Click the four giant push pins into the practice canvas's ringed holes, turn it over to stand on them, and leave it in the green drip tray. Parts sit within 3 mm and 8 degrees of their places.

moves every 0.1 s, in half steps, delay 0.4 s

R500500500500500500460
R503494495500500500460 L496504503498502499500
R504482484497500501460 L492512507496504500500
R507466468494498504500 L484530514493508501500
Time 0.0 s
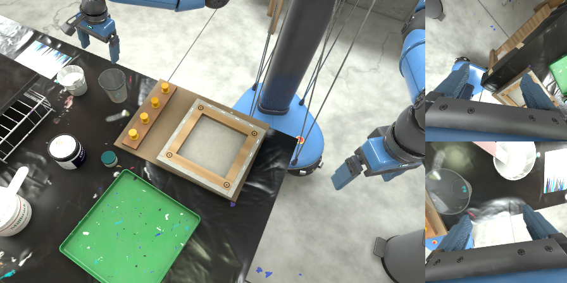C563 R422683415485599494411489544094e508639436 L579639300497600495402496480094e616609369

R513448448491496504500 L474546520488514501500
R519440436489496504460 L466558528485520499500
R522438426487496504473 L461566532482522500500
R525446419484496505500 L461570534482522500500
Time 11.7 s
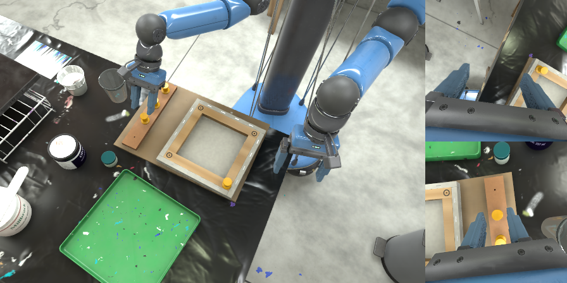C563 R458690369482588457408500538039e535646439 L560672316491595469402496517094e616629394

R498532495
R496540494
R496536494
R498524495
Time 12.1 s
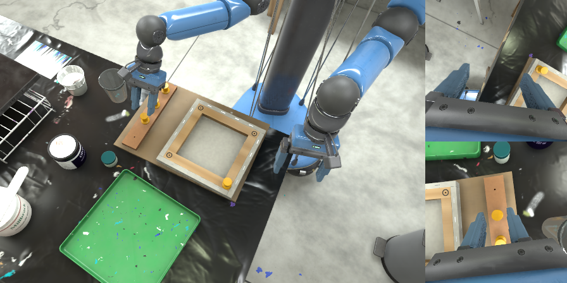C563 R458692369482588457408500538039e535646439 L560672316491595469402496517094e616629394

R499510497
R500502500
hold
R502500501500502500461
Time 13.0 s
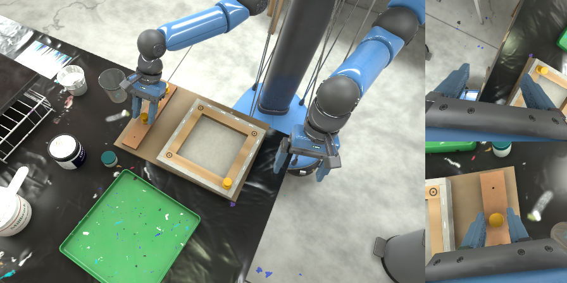C563 R457701367481588457408500539039e534646438 L560672316491595469402496517094e616629394

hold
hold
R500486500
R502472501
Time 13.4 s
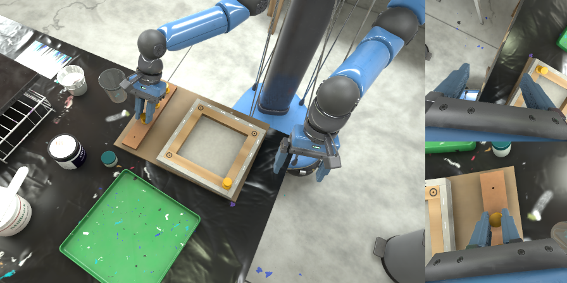C563 R457701367481588457408500539022e534646438 L560672316491595469402496517094e616629394

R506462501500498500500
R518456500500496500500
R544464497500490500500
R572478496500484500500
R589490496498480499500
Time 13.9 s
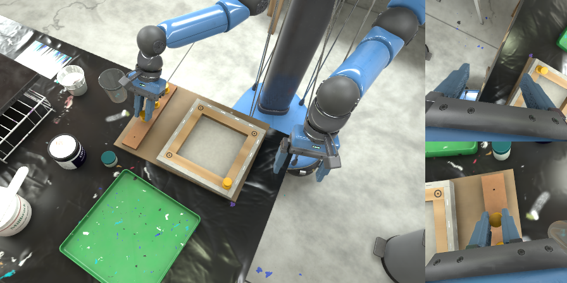C563 R458696367481588457408500539023e535646438 L560672316491595469402496517094e616629394

R600498497499478497500
R603500496500476500500
R603500496500476500500
R602500498499478497500
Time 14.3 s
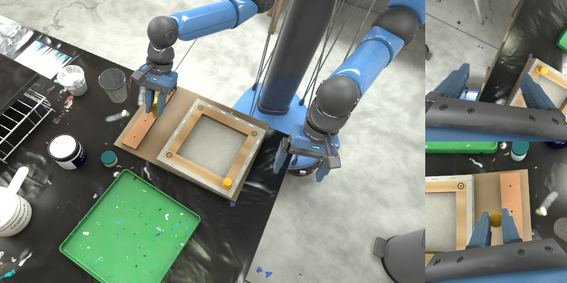C563 R469690367485588455405499530022e540646441 L560672316491595469402496517094e616629394

R600500497499478497500
R601500495500476500500
R603500496500476500500
R603500496498478499500
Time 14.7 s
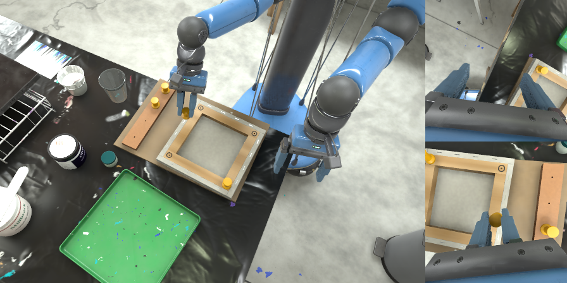C563 R492690366493588454401499513022e549646450 L560672316491595469402496517094e616629394

R603500496499478497500
R598500498499478497500
R587500497498480499500
R566500498500484500500
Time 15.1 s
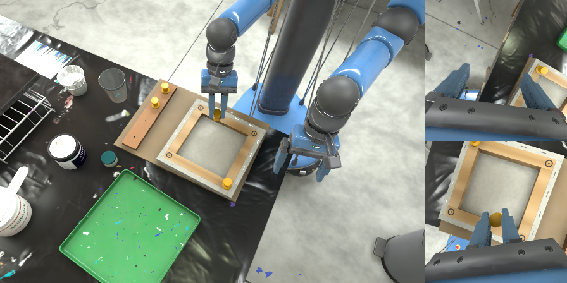C563 R515690365501588453400499496022e553644461 L560672316491595469402496517094e616629394

R539500497501490498500
R519500498
hold
hold
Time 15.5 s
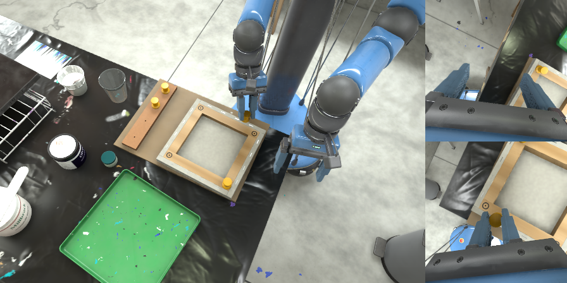C563 R536690365509588454402499480022e550642469 L560672316491595469402496517094e616629394

hold
R503504490
R506510479
R511514470
R512518468
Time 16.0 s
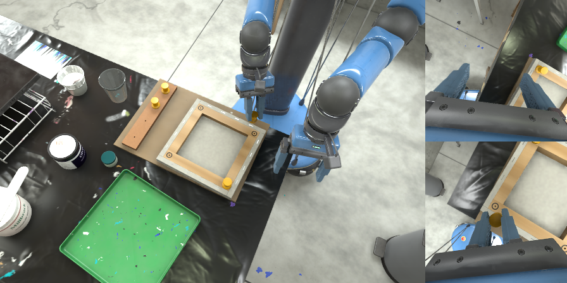C563 R539690365511588454403500477022e548642470 L560672316491595469402496517094e616629394

R508518479
R502518492
R500516500
R501516503
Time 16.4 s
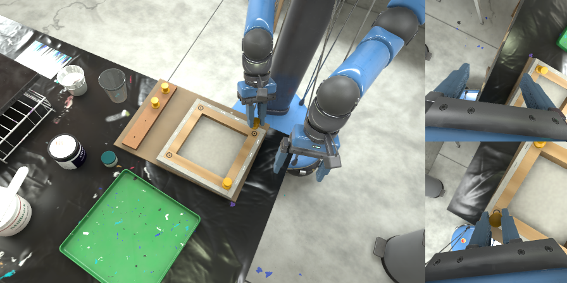C563 R541692360511588454403500477022e546643466 L560672316491595469402496517094e616629394

R500518500
R500520500
R500524500
R500530500
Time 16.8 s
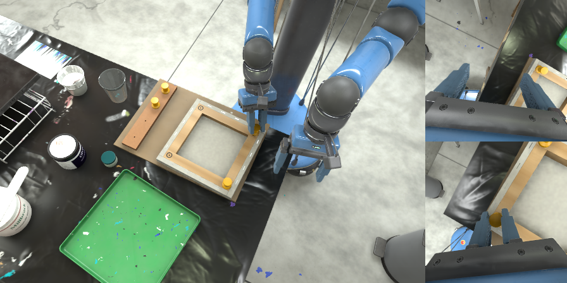C563 R542697358511588454403500477022e545644464 L560672316491595469402496517094e616629394

R500532500
R500534500
hold
hold
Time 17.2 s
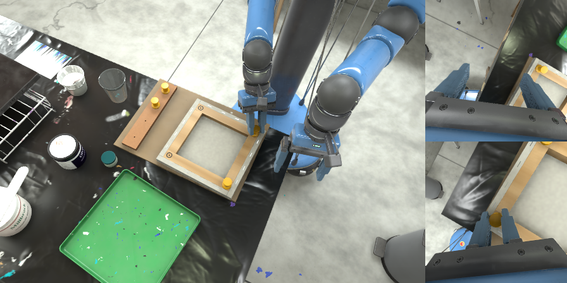C563 R542698358511588453403500477022e545644464 L560672316491595469402496517094e616629394

R499532502
hold
R499528502
R499516502
